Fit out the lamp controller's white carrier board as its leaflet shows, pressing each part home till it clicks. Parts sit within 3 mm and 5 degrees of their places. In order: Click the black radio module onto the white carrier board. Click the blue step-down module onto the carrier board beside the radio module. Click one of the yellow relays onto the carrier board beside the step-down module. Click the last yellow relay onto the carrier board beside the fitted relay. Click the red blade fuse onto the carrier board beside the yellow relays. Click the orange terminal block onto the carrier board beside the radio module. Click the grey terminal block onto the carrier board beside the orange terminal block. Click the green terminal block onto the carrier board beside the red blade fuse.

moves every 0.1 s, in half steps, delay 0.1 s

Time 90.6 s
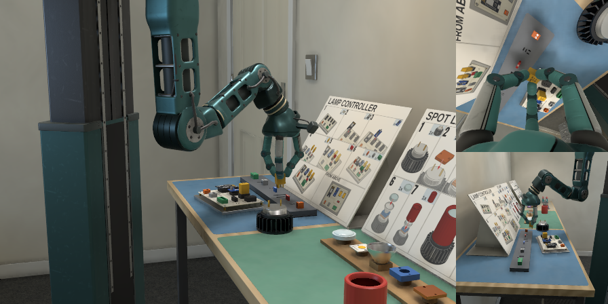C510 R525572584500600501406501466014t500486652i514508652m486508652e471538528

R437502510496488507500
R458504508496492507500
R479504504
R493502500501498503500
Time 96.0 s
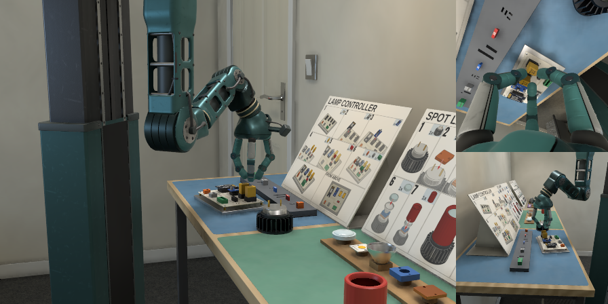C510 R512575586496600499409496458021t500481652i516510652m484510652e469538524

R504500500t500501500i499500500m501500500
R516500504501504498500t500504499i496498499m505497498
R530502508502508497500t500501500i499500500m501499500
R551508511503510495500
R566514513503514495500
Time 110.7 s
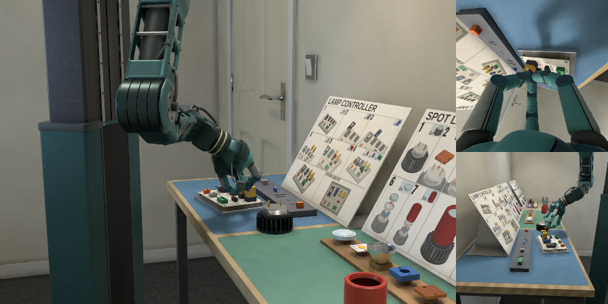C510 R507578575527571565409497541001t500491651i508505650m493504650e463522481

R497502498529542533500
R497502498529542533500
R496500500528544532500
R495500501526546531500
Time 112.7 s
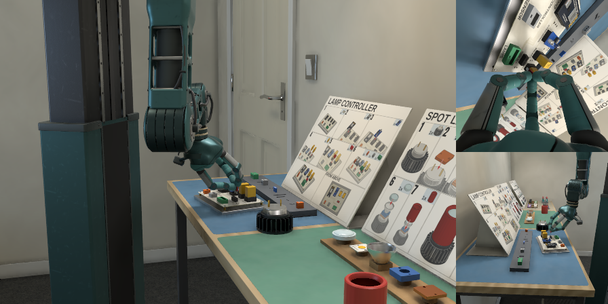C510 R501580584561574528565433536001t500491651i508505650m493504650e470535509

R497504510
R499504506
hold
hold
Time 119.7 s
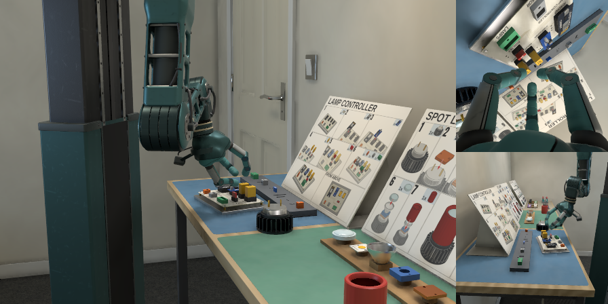C510 R504574584555569547537430560022t500480653i516509652m483510653e468534504

R538496494479446481500
R538498494475446479500
R537500496474446481500
R537502496473446482500
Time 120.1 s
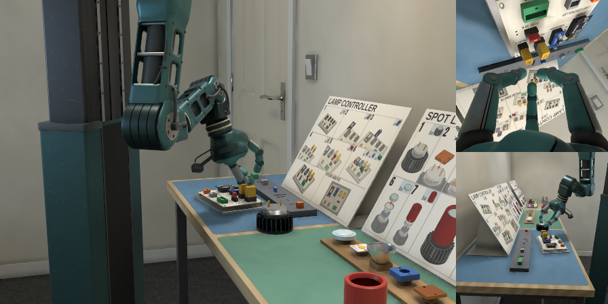C510 R512573583544570556499437578022t500480653i516509652m483510653e461533504

R537504496471444483500
R536504493469442482500
R536506489468440484500
R537506487468440484500
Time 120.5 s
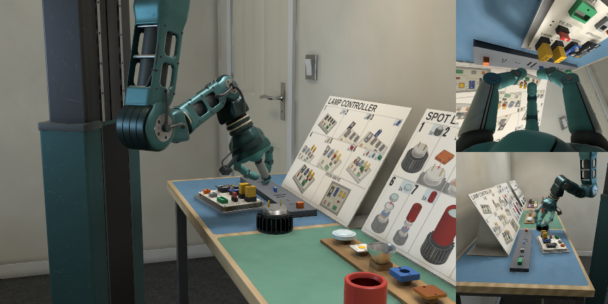C510 R520574581529577556459457580022t500480653i516509652m483510653e459534510

R538506485467440486500
R538506485466440487500
R538508485465438489500
R537508487466438492500
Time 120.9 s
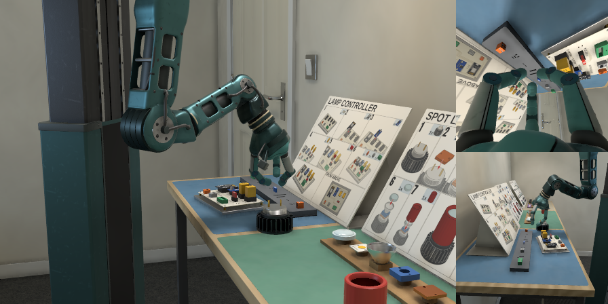C510 R528576578514588546423481561022t500480653i516509652m483510653e460536518

R537508487465436493500
R535508488466436494500
R530508487466436494500
R528510488469438494500
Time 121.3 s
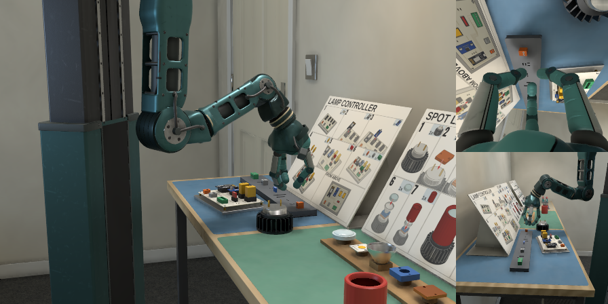C510 R535578575502596526403496522022t500480653i516509652m483510653e466538525

R522508490471446495500
R518508489475456495500
R514508492484468496500
R508506493490480497500
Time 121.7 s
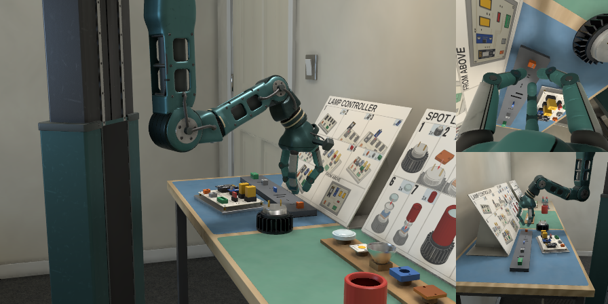C510 R540580572499600505401500483022t500480653i516509652m483510653e471538529

R505504496494490499500
hold
hold
hold
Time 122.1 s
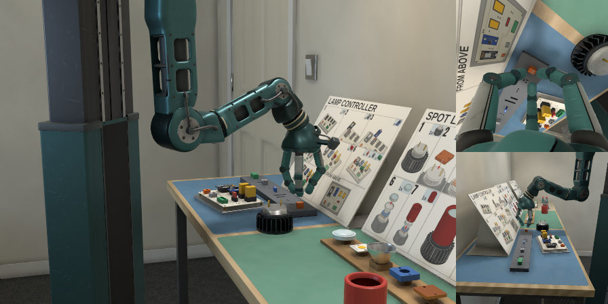C510 R542581571500600500404500473022t500480653i516509652m483510653e472538530

R499504502
R499512502
R499520502
R500524500500498500500
R498524499
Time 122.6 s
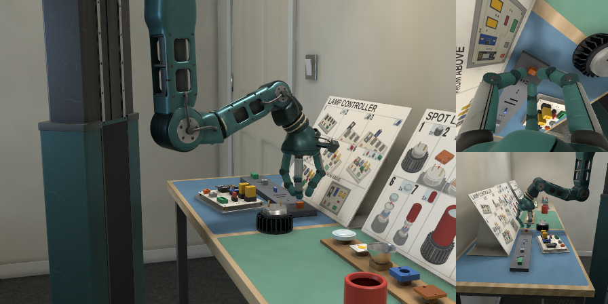C510 R541583572500600500404500473022t500480653i516509652m483510653e472538529

R498520499
R500514500
R500510500
hold
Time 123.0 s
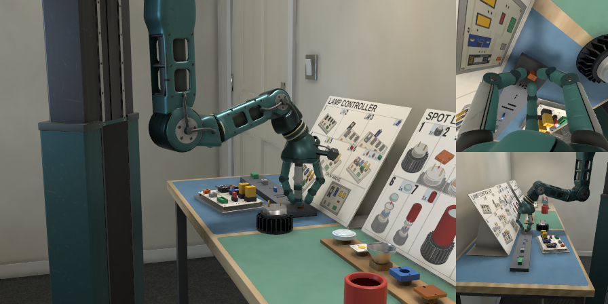C510 R541587572500600500404500472022t500480653i516509652m483510653e471538529

R500502500
Rt500503500i498499500m503498500
Rt500506500i496498500m505497500
hold
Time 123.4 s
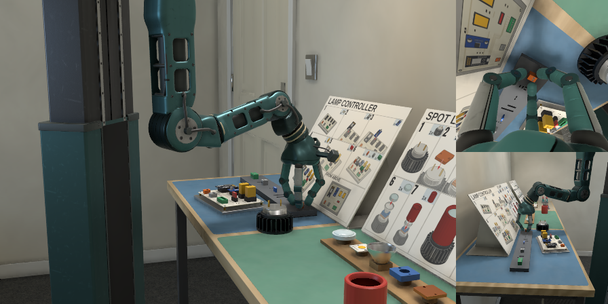C510 R541588572500600500404500472019t500482653i515509652m484509653e471538529

Rt500506500i496498500m505497500
Rt500506500i496498500m505497500
Rt500503498i497498498m504498497
Rt500506496i492495495m509495494
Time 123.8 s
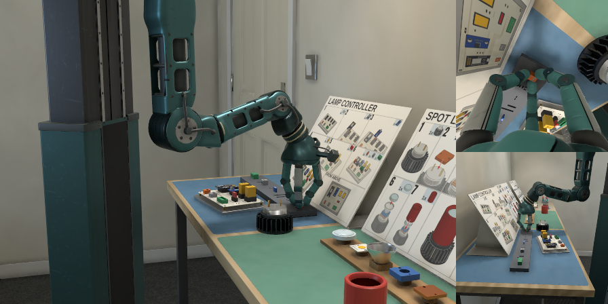C510 R541588572500600500404500472011t500487654i513507653m488507654e471538529

Rt500510494i487492492m514492491
Rt500510494i487492492
hold
Rt500509495
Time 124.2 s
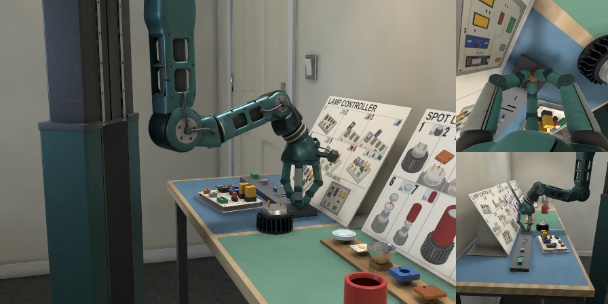C510 R541588572500600500404500472009t500488652i512507652m489506652e471538529

hold
Rt500509496
R500498500
R500492500
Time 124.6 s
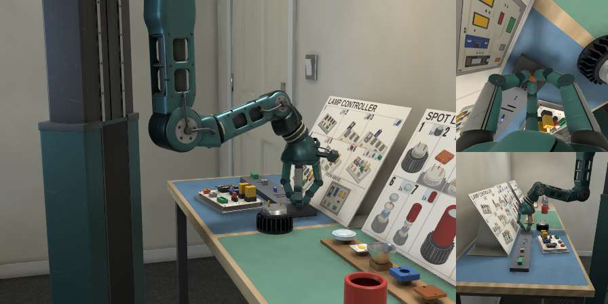C510 R541588572500600500404500472008t500488652i512507652m489506652e471538529

R500486500
R500478500
R499472502
R491460508503500499500
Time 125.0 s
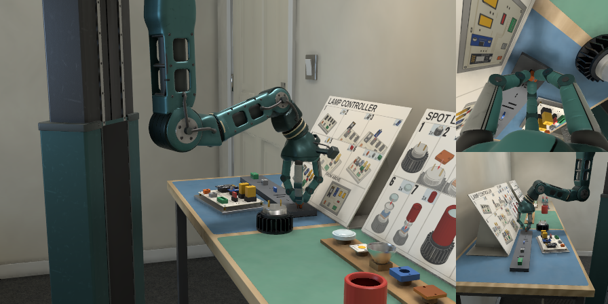C510 R541584572500600500404500472008t500488652i512507652m489506652e471538529

R477454519505498496500
R449460540509496492500
R421472561515496490500
R404478572516494493500
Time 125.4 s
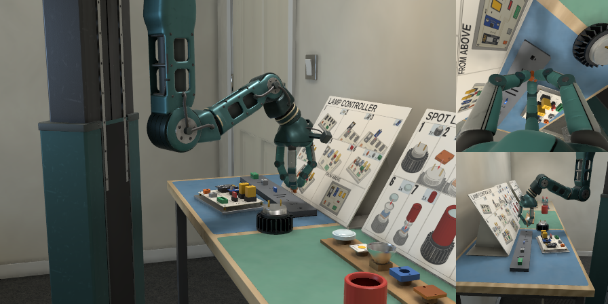C510 R534576578504600505404506471008t500488652i512507652m489506652e468538525

R398480573515490497500
R396486569510488503500
R395492567502490508500
R393498566494492510500
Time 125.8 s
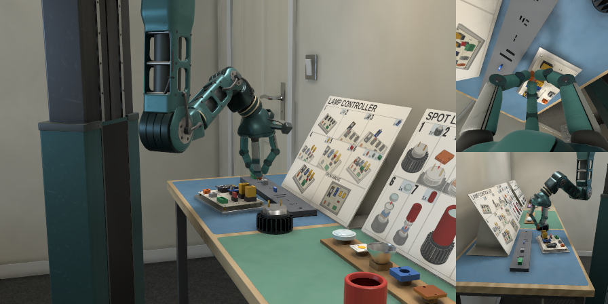C510 R515572591506599514407511466008t500488652i512507652m489506652e468537521

R394504559487492511500
R405510549482494511500
R422512540483496509500
R443512527487496506500
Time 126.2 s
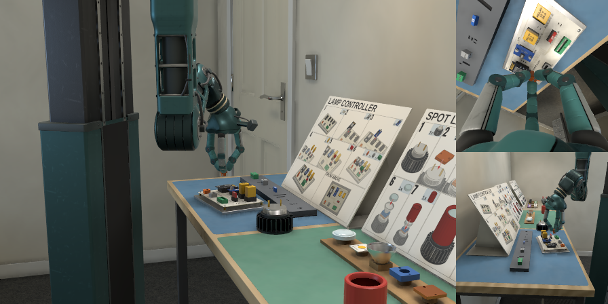C510 R493573603500600506408502461008t500488652i512507652m489506652e472538531

R464510514491498504500
R483506506
hold
R500500500499498502500
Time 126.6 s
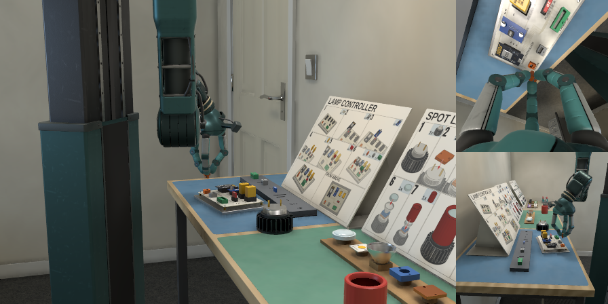C510 R484575607497600499409497459008t500488652i512507652m489506652e472538538

Ri487493493m514493492
hold
R500502500
R500508500
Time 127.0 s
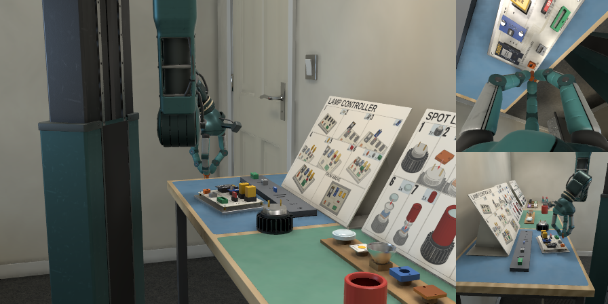C510 R484575607496600499409496459008t500488652i512507652m489506652e472538538

R500514500501500498500i487494493m514493492
R500520500i487494493m514493492
R501524498i487494493m514493492
R500524500503500499500i487494493m514493492
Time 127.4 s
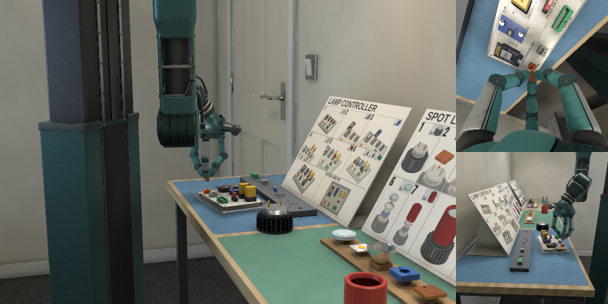C510 R484578607497600499409497459008t500488652i512507652m489506652e472538537

R500522500i487494493m514494492
R500516500500500500500i487494493m514494492
R500510500i487494493m514494492
R500506500i487494493m514494492
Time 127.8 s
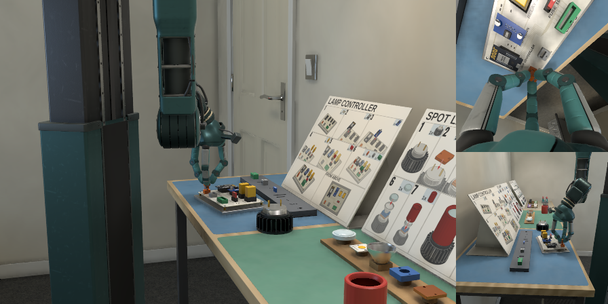C510 R484582607497600500409497459008t500488652i512507652m489506652e472538535

R500506500i487494493m514494492
R501506498i487494492m514494492
R501506498t500508496i487494492m514494492
R501506498i487494493m514494492
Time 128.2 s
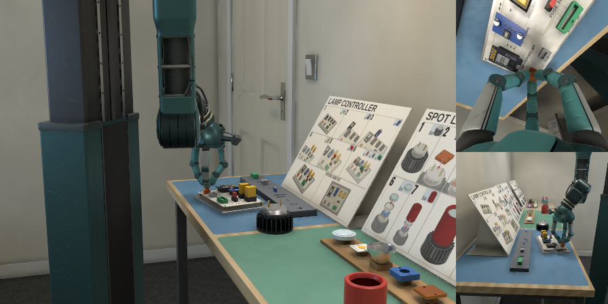C510 R484583607497600500409497459008t500488652i512507651m489506652e472538535

Ri487494493m514494492
Ri487494493m514494493
Ri487494493m514494493
Rt500511494i484492491m517493490
R498508499t500517490i477488484m524488483
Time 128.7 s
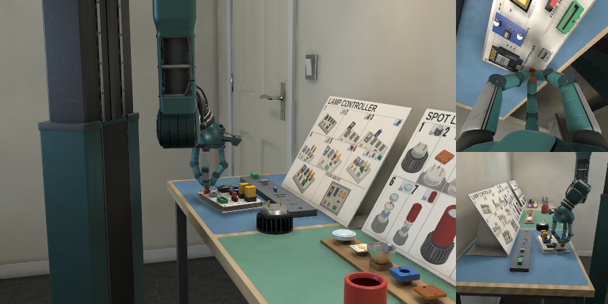C510 R484584607497600500409497459008t500488652i512507651m489506652e472538535

R498512499t500518490i475487483m526487482
R499514497i475487483m525487482
R499516497i475487483m525487482
R499518497t500517490i476487483m525487482
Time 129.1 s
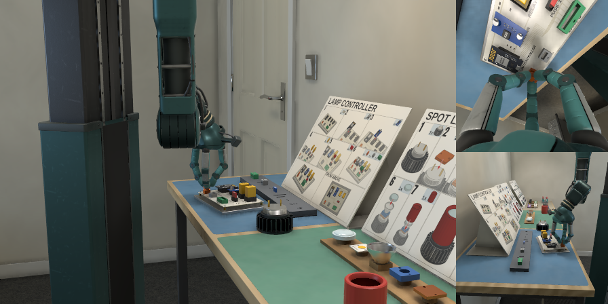C510 R484585607497600500409498459007t500489651i511506651m490506651e472538535

R498518499i475487483m525488482
R499518497i475487483m525488482
R499520497i475487484m525488483
Rt500518490i477486484
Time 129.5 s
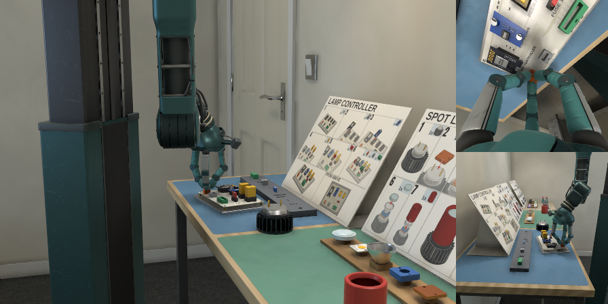C510 R484586607498600501409498459006t500490651i511506650m490506651e472538535

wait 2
R499514497t500526482i467481472m534481471
R499510497t500531477i463478464m538478463
R499506497i462478464m538478462
R499502497t500524484i469482475m531482474
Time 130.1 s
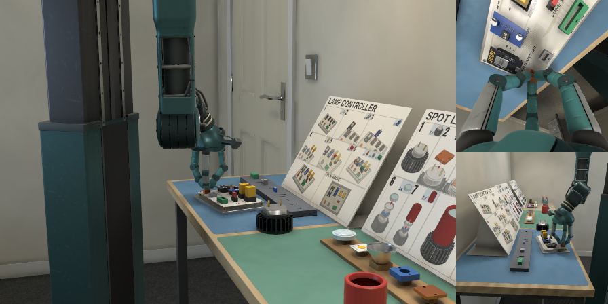C510 R484586607497600500409498459005t500490650i511506650m490506651e472538535

Rt500508495i488493493m512493493
Rt500499500i501500500m500500501
R499502497t500499500m499500500
Rt500499500i501501500m499500500
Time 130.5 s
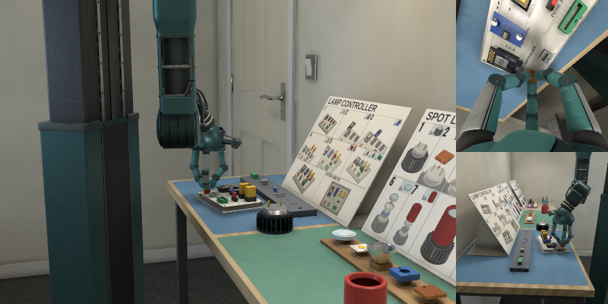C510 R484585607497600500409498459010t500488651i512507651m488507652e472538535

Rt500499500
Rm500500499
R498500499
Rt500500499
R500492500
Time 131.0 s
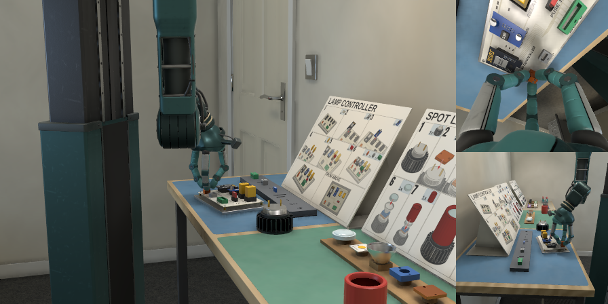C510 R484586607497600500409497459012t500486651i513508651m487508651e472538535

R500486500i500500499
R500476500
R500468500
R500472500t500498501i500500501m499500500
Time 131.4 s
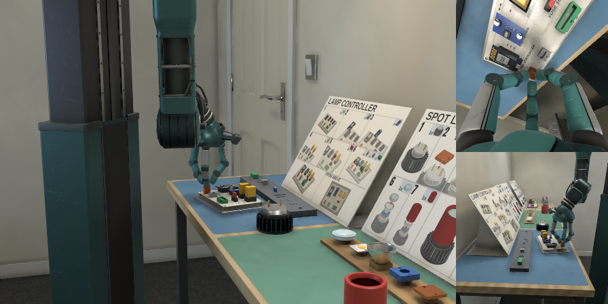C510 R484581607497600500409497459012t500487650i513507650m487507651e472538536

R500480500t500497502i501501502m498501501
R500488500t500496502i502501502
Ri502501501m498501501
hold
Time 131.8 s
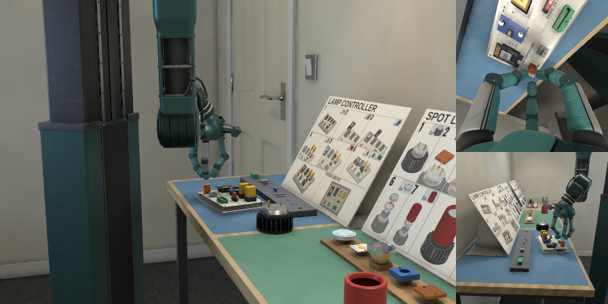C510 R484578607497600500409497459016t500483652i514508652m486508652e472538537

hold
R503496502505510503500t500495500i504502500m496503500
R509492505509524508500
R515492511515538511500
R520492514521550516500
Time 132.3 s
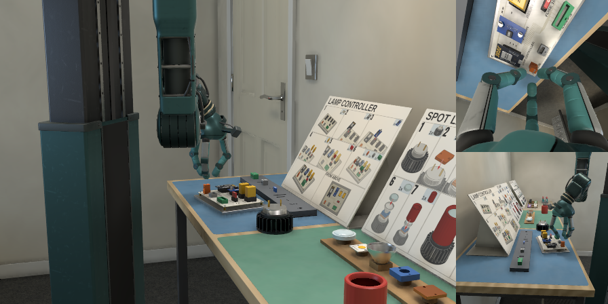C510 R484577608495600503406496466024t500479652i518510652m482510652e472538537

R522490517528564520500
R526490519530574524500
R528490523532578525500
R530492524531580527500
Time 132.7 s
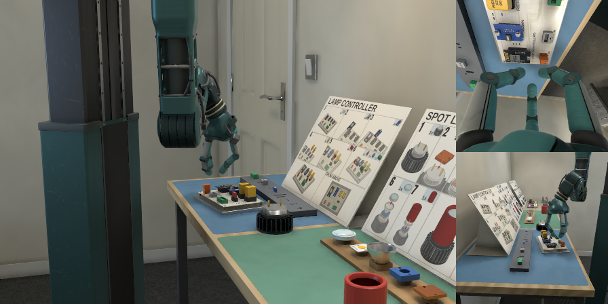C510 R489575612487596526402484508027t500478652i519511652m481511652e473538536

R532492525529582526500
R532494525528582528500
R530496524529580530500
R530498524527580529500
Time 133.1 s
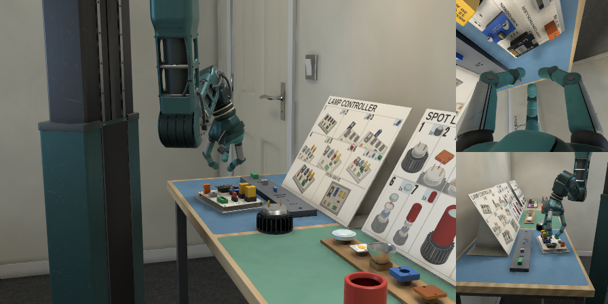C510 R496573618493585553427459555027t500478652i519511652m481511652e474538536

R528498523524582530500
R528500523523582532500
R529502521522582534500
R529504521520582534500
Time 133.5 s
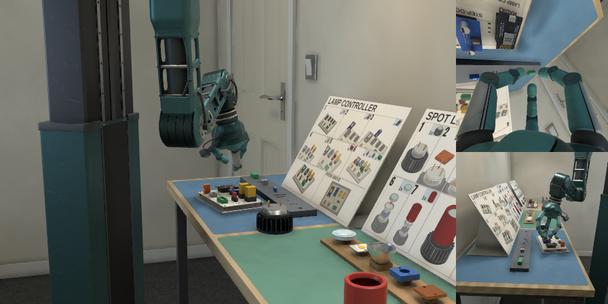C510 R502573623512573567480436574027t500478652i519511652m481511652e474538537

R528504520519582536500
R526504519517580535500
R527504518514582536500
R527506518513582537500
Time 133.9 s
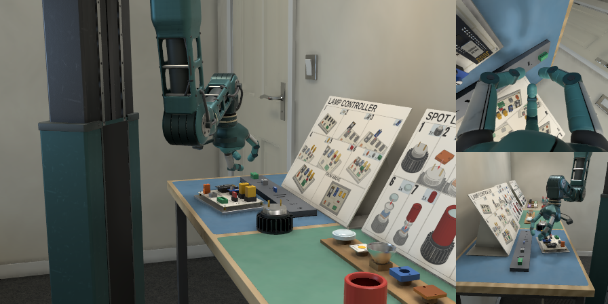C510 R509573628533570563539429558027t500478652i519511652m481511652e476537541

R525506517512582539500
R524506514510582538500
R521506512508580539500
R519506511505580540500
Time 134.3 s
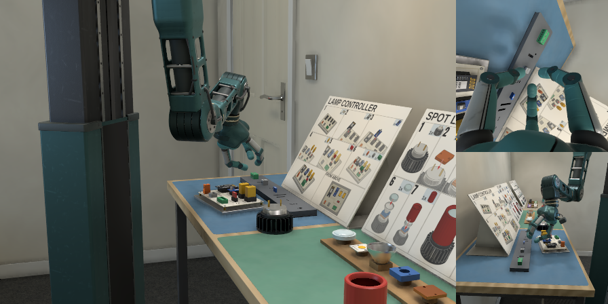C510 R514575631546577545581443515027t500478652i519511652m481511652e479536548

R520506509505580540500
R521508507503582539500
R518510505502580540500
R518508505501580542500
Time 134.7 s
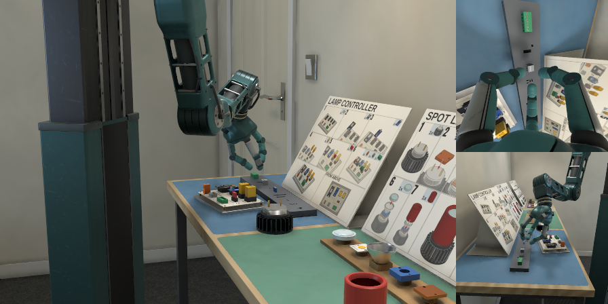C510 R518577633541589520587469461027t500478652i519511652m481511652e484533555

R518508505501580542500
R518508505501576542500
R517508503500566537500
R515506502500554528500
